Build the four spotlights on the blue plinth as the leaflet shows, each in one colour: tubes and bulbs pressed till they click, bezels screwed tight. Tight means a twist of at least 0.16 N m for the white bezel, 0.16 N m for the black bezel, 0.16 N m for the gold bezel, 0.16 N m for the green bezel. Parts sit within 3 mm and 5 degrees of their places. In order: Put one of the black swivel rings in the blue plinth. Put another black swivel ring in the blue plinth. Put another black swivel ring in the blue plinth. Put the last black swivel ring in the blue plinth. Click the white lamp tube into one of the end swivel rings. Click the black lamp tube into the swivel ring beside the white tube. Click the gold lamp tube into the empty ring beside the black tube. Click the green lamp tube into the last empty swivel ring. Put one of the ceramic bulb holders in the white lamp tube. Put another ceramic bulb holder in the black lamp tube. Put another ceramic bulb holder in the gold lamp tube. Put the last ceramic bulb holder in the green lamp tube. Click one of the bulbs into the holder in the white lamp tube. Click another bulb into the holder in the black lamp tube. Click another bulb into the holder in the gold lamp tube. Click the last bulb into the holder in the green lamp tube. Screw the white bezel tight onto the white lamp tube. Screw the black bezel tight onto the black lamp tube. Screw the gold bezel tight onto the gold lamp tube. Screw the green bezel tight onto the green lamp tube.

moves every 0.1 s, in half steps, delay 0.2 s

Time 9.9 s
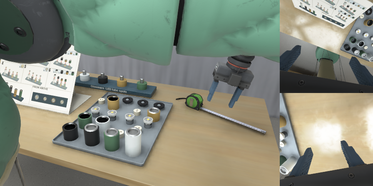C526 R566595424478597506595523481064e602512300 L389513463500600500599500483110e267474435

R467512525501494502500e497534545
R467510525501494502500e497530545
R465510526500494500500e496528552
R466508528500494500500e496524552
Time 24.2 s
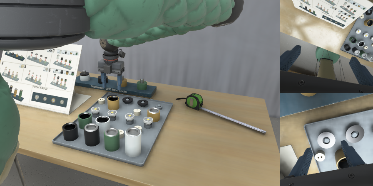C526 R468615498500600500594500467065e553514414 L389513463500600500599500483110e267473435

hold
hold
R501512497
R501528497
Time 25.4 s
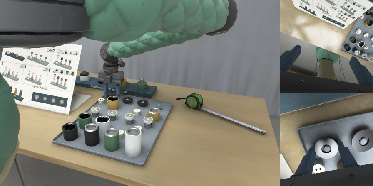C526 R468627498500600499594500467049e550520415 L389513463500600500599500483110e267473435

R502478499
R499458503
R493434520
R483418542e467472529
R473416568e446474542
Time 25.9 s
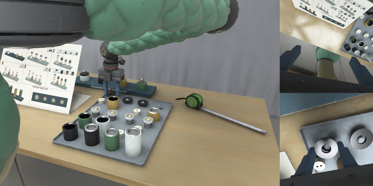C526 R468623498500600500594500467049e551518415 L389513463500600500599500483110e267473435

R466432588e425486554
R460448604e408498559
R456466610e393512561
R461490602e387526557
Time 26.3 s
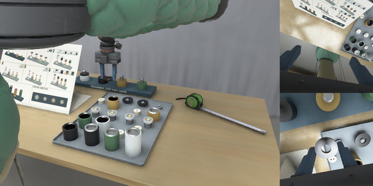C526 R462606513500600499594500467049e542512422 L389513463500600500599500483110e267473435

R465510591e383534552
R479524557
R491528525
R501516506
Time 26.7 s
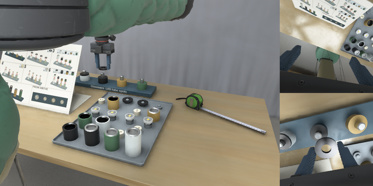C526 R453604536500600498594500467049e521514433 L388513463500600500598500483110e267473435

hold
hold
hold
R500506496
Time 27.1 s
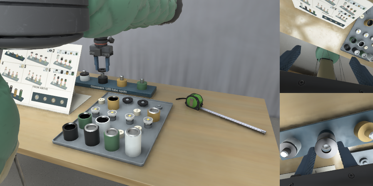C526 R452608540500600500594500467049e517517435 L389513463500600500598500483110e267473435

R500514496
R503520497
R503522497
R503520497
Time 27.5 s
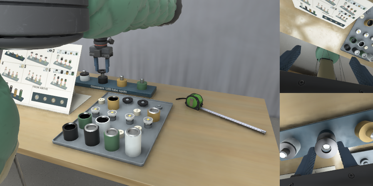C526 R451610539500600499594500467049e516518435 L388513463500600500599500483110e267473435

R501518497502500499500
R501516497
R501510497
R501502497
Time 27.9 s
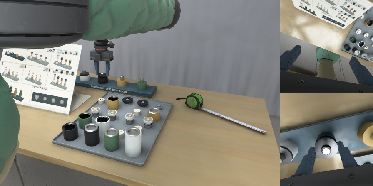C526 R452615540500600500594500467049e515521435 L389513463500600500599500483110e267473435

hold
R501498497
hold
R501498497501500502513
hold
R501498497500500500500
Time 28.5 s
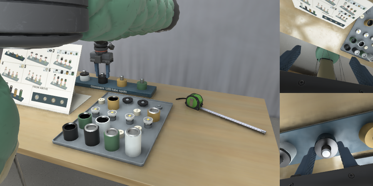C526 R452617540501600500594499467049e515522435 L389513463500600500599500483110e267473435

hold
R501494497
R502478495
R508458488500504500500e493486505
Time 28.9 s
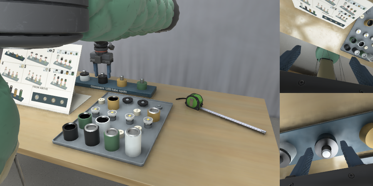C526 R452617540500600500594500467062e515523435 L389513463500600500599500483110e267473435

R525444467500512500500e527474493
R543438443500518500503e561468476
R559448420501526502500e583474465
R568464406500532500500e591480453
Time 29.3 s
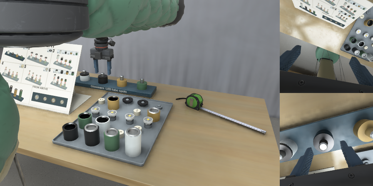C526 R454610537501600500593500463062e521517433 L389513463500600500598500483110e267473435

R574484399498534501500e588490447
R573496397498534501500
R573508397498534501500
R571518400498534501500
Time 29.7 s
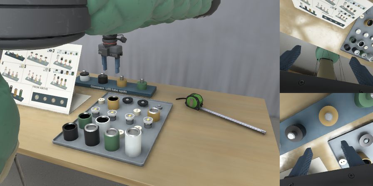C526 R467602518500600501583500444065e544509422 L389513463500600500599500483110e267473435

R564534410498532501500e560516446
R551548426498526501500e541522459
R531546456498514501500e514528483
R514536481500506500500
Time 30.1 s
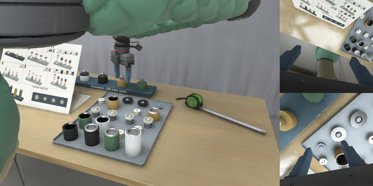C526 R482606497500600501566501425065e562509406 L389513463500600500599500483110e266473435

R503524492
hold
hold
hold
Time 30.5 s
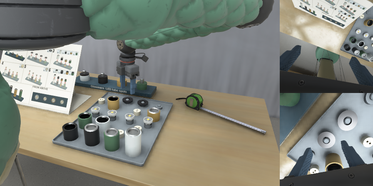C526 R487615491500600500561500420065e565513402 L389513463500600500599500483110e267473435

hold
hold
R501512497
R499530498
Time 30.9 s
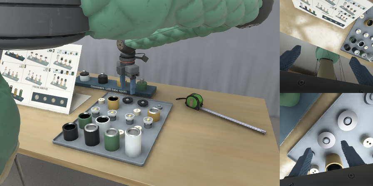C526 R487615491500600500561500421065e566513402 L389513463500600500598500483110e267473435

R499542498
R499546498
R501534497e479524518
R501522497500500500473
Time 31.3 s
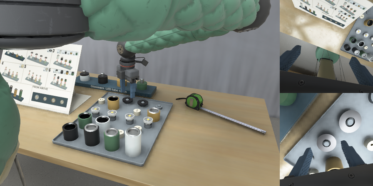C526 R486621491500600500561500421065e564516403 L389513463500600500599500483110e267473435

R499506498
hold
R501496497
hold
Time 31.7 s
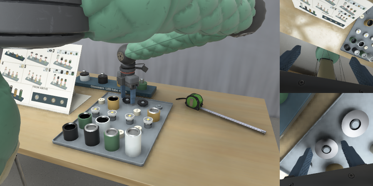C526 R487627491500600500561500420061e563519404 L389513463500600500599500483110e267473435

hold
R500494500
R500482500
R499464503500498500500
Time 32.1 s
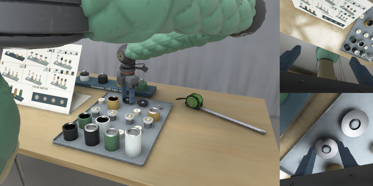C526 R487627491500600500561500420049e563519404 L389513463500600500599500483110e267473435

R494442518500490500500
R490426537500482500500e475476528
R485426563500472500500e458472544
R481436584500464500500
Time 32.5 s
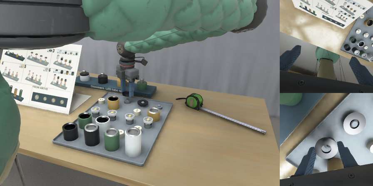C526 R486618494500600500565500424049e563516404 L389513463500600500599500483110e267473435

R476452597499458498500
R476468602502458499500
R477484595502460499500e414514563
R482498580502464499500e416516558
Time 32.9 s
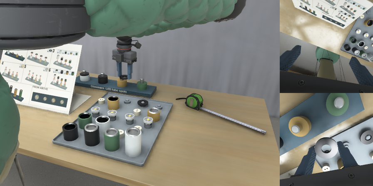C526 R481605517500600499586500448049e550511417 L389513463500600500599500483110e267473435

R488510553502474499500
R496520526502486499500
R501512506
hold
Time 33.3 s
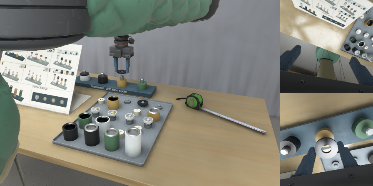C526 R478607530500600499594500466049e540513424 L389513463500600500598500483110e267473435

hold
hold
R499506498
R499514498
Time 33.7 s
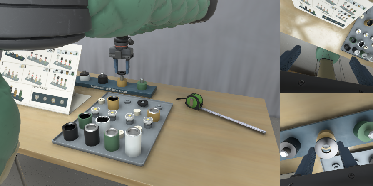C526 R478608530500600500594500467049e539514424 L389513463500600500599500483110e267473435

R501520497
R503522497
R503522497
R500520496
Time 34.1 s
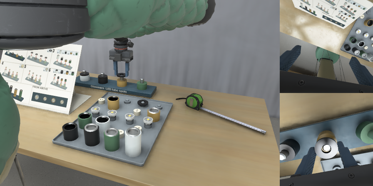C526 R477612530501600500594499467049e538516425 L388513463500600500599500483110e267473435

R501514497
R501510497
hold
hold
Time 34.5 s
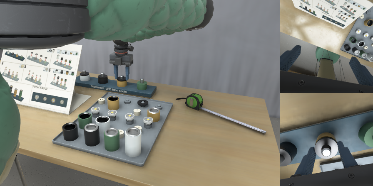C526 R478617530500600500594500467049e537519425 L389513463500600500599500483110e267473435

hold
hold
hold
R503498497
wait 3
R503498497500500500513
hold
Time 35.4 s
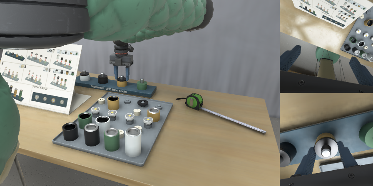C526 R478617530500600500594500467049e537519425 L389513463500600500599500483110e267473435

hold
R501496497
R500484496
R502464495e490490507
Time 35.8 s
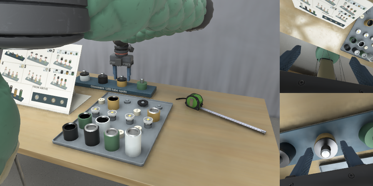C526 R478617530501600500594499467062e537519425 L389513463500600500599500483110e267473435

R513448479e508478499
R529438451e542472476
R548452419501500502503e568478456
R561476398e581488439
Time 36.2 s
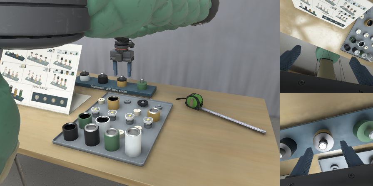C526 R479610527501600500594499467062e540515423 L389513463500600500598500483110e267473435

R567504387e577502437
R568522384e576510428
R564534390e566518431
R559542399e554522438
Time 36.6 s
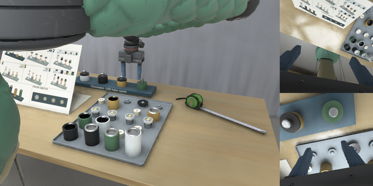C526 R492606505500600501594500467065e560509408 L389513462500600500599500483110e267473435

R545546422e534522457
R526542454
R510528478
R501510491
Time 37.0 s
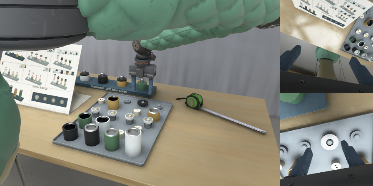C526 R504616486500600501594500467065e574511393 L389513462500600500599500483110e266473435

R498500496
hold
hold
hold
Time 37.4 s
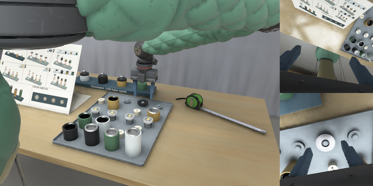C526 R505619484500600500594500467065e575513391 L389513463500600500598500483110e267473435

hold
R497498499
R496498500
hold
R499496498
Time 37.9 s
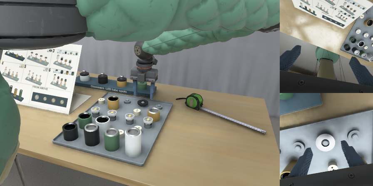C526 R504619484500600500594500467065e575513391 L389513463500600500599500483110e267473435

hold
R499500498
R499516498
R498532496
R498534496
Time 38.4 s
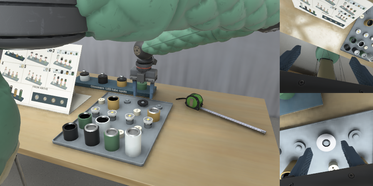C526 R504619485500600500594500467065e575513391 L389513463500600500599500483110e267473435

R502524499500500500473
R501512497
hold
hold
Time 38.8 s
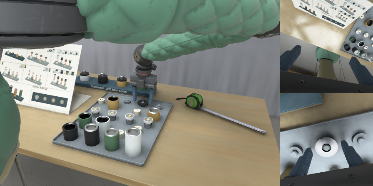C526 R504626485500600500594500467059e574517392 L389513463500600500599500483110e267473435

R499494498
R500476500e492490512
R500452504
R498424527
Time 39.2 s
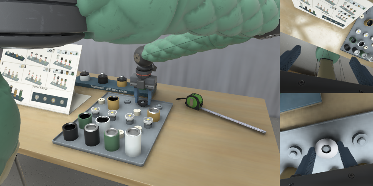C526 R504627484500600500594500467049e574518392 L389513463500600500599500483110e267473435

R498406555
R497416586e456476556
R496436608e436484575
R496462619e421504586
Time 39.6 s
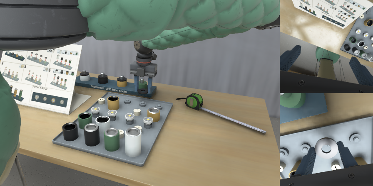C526 R504612491499600500594501467049e573511394 L389513463500600500599500483110e267473435

R496492608e419522580
R497516575
R499526539
R502518510
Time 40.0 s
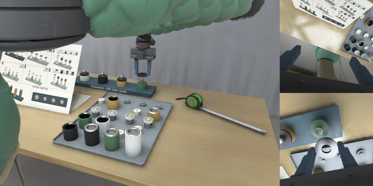C526 R503604516499600499594500467049e560509408 L389513463500600500599500483110e267473435

R501504497
hold
R501498497
hold
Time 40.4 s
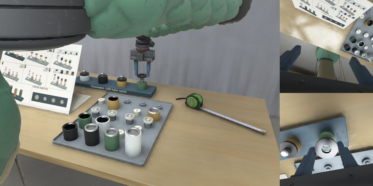C526 R503608521500600500594500467049e556512411 L389513463500600500598500483110e267473435

hold
R501498497
R501498497
R501498497
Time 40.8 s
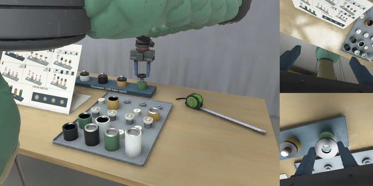C526 R503608521500600500594500467049e556512412 L389513463500600500599500483110e267473435

hold
hold
hold
R502504499
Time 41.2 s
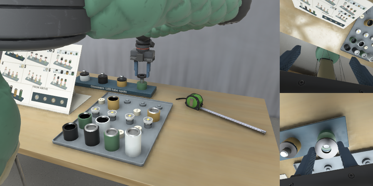C526 R503608521500600500594500467049e556512412 L389513463500600500599500483110e267473435

R500512500
R499518498
R501522497
R501522497
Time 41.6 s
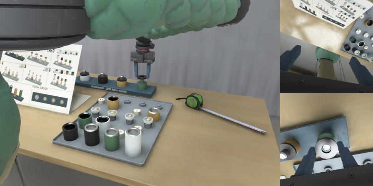C526 R503611522500600500594500467049e556514412 L389513463500600500599500483110e267473435

R499520498
R499514498e476514519
R499510498e479512513
R501502497
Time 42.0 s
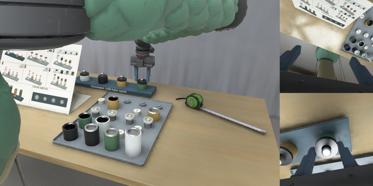C526 R504616522500600500594500467049e555517412 L389513463500600500599500483110e267473435

hold
hold
R501500497499500498500
R501498497500500500500
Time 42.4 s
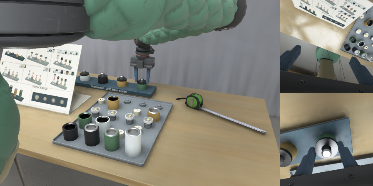C526 R503617522499600500594501467049e554517413 L389513463500600500599500483110e267473435

hold
hold
hold
R500496496
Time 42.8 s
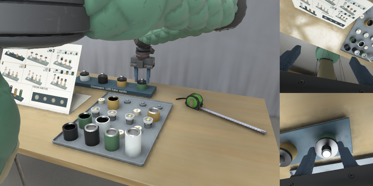C526 R503617522499600500594501467049e554517412 L389513463500600500599500483110e267473435

hold
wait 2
R499496498500500500513
hold
hold
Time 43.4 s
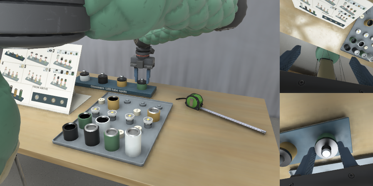C526 R503617521499600500594501467049e555517412 L389513463500600500599500483110e267473435

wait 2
R502488495
R502472488499500498500
R499452468499496498500
R493438438500492500500
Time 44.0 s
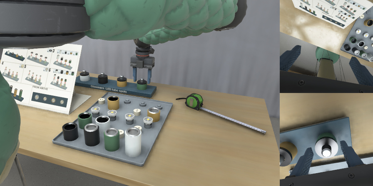C526 R503616521499600500594501467062e555516412 L389513463500600500599500483110e267473435

R494438409500488500500e547468458
R494446389500484500504e552468449
R493464381500484500500e551480446
R492478375498484501500e549490442
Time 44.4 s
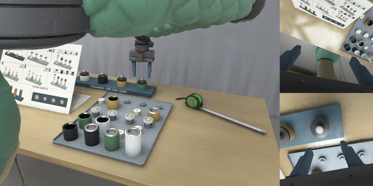C526 R502604509500600500596500472062e564509404 L389513463500600500598500483110e267473435

R490488376498484501500e544496444
R490490374498482501500e544496440
R492490373498482501500e540502440
R491486371498482501500e536498441
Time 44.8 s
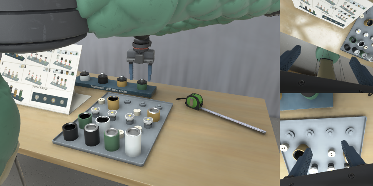C526 R500599482500600501599500484066e578504389 L389513462500600500599500483110e267474435

R489488372498484501500e532498443
R490490374498484501500e531502441
R491488371498482501500e530500437
R489490372497482499500e527502441
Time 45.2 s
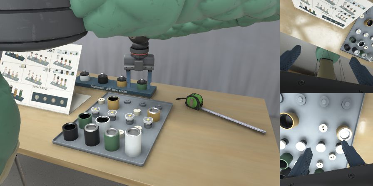C526 R499597455500600501600500498066e587503373 L389513462500600500599500483110e267473435

R488490375497482499500
R489494372498482501500
R490508380498484501500
R490524391497486499500e514512457
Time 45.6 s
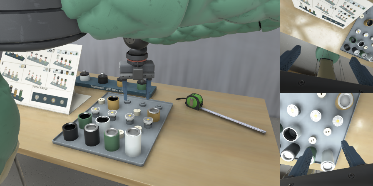C526 R497594427500600501599500511066e595502356 L389513463500600500599500483110e267473435

R492534421500490500500
R495536457500494500500
R497524482
R498508494
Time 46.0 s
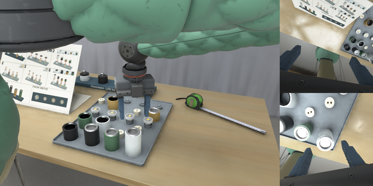C526 R495599405500600501598500521066e599506344 L389513462500600500599500483110e267473435

hold
hold
hold
hold
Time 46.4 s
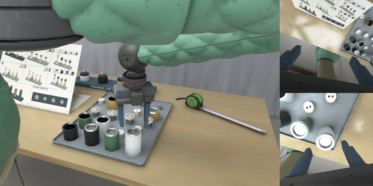C526 R495602403500600500597500523066e599507343 L389513463500600500599500483110e267473436

R497498499
R496498500
hold
hold
